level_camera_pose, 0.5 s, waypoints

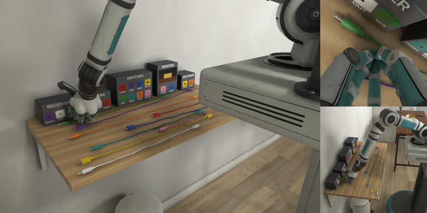R -292 393 836, -36 82 44, 90 18 40, 4, tips 0 -9 147, 11 -3 149, 7 9 149, -4 9 150, -9 -2 151. Base. Camera 1336, 0 38 93, 100 -1 0
R427598459464582544590518540004t500500500i500500500m500500500r500500500l500500500 B500500500

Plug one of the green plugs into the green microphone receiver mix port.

R430599456463582544590518541000t500505497i494504496m496492495r507491494l507505496
